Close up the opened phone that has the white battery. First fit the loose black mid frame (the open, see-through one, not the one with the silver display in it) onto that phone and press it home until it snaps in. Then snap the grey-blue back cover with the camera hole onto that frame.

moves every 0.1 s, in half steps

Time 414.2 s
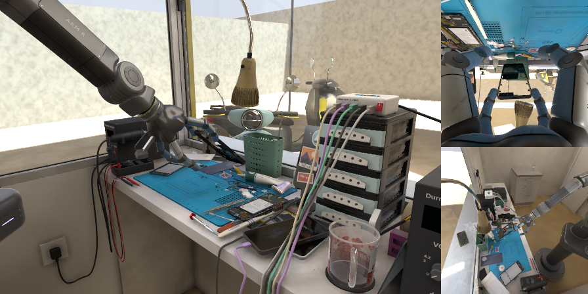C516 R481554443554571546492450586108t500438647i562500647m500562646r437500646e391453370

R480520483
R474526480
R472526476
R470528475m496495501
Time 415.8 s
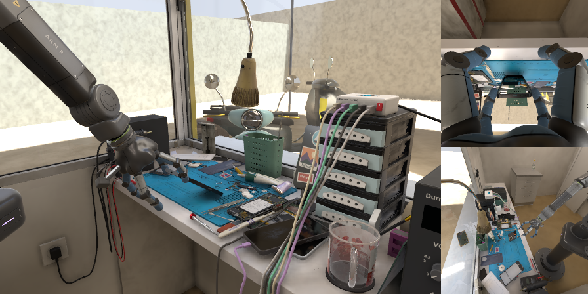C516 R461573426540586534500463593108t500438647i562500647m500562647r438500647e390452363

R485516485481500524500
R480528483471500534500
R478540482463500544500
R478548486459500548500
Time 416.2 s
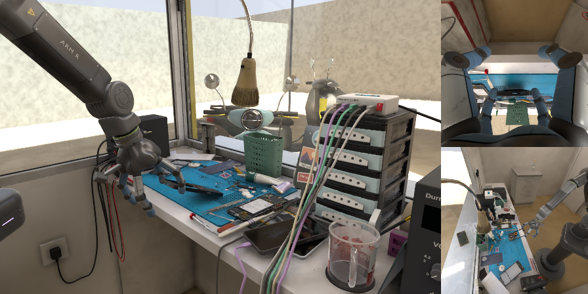C516 R458578423523595519506479598108t500438647i562500647m500562647r438500647e398459355

R481548488462500546500e581560522
R487546491469500538500e565548539
R492538494476500528500e546534545
R496530498484500518500e529520540
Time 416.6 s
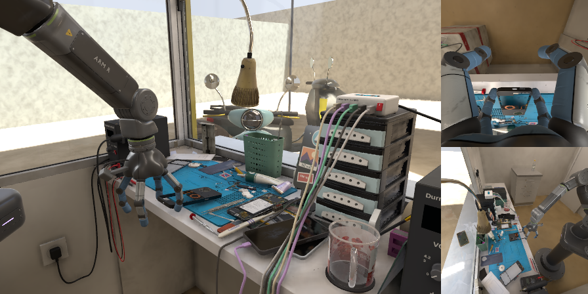C516 R455585421503600503508497600108t500438647i562500647m500562647r438500647e409467359

R498520499t500494500i506500500m496501500r499505500e516510529
R500510500495500504500t500489500i511500500m496508501r492505500
R500504500i510500500m496509501r491504500
Rm498508500r492502500
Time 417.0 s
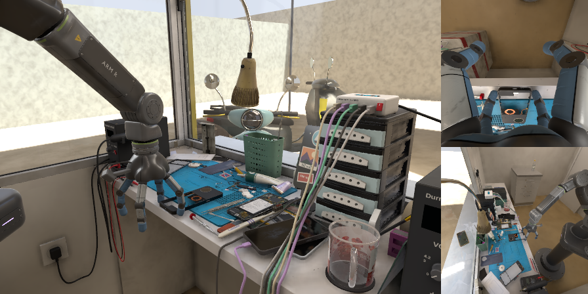C516 R455587421500600500508500600126t500428647i571500647m497570648r430504647e411468363

Rm502504500r495498500
Rm503502499r498496500
hold
hold
Rm501500500
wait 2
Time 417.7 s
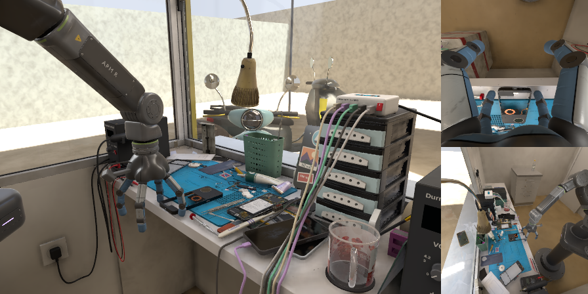C516 R455587421500600500508500600130t500427647i572500647m500573647r427500647e412468363

R500488500
R500474500i501500500m500501500e483482507
R499452502500506500500e466464518
R498438508501516498500e454456523
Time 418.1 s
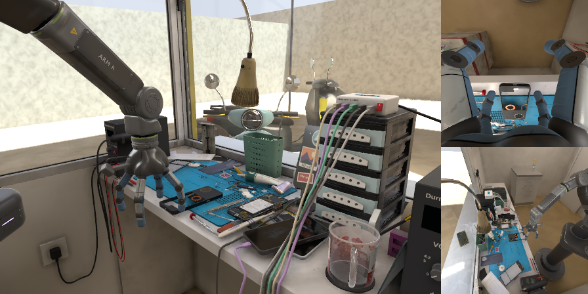C516 R455582421500600500510500600131t500427647i573500647m500574647r427500647e409466364

R498438521504538497500e456458529
R498448538506564497500
R503468554506590497500
R510482566509608496500
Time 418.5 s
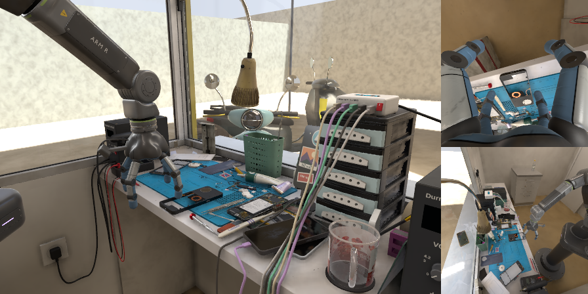C516 R455575427503600502543497590131t500427647i573500647m500574647r427500647e403460369

R517492575511620497500
R527494578514624496500
R536494578515626497500
R544492575516628499500
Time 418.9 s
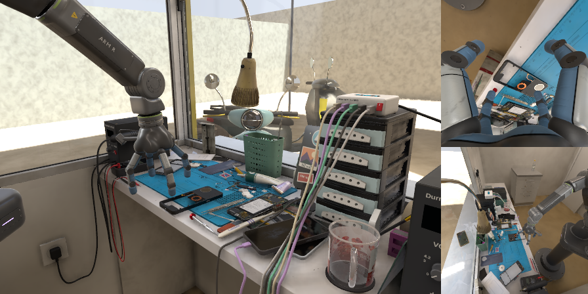C516 R460574439507600506590491543131t500427647i573500647m500574647r427500647e403460379

R555490572520628501500
R562490567520626501500e515522549
R569488559521626502500
R573486550523626503500
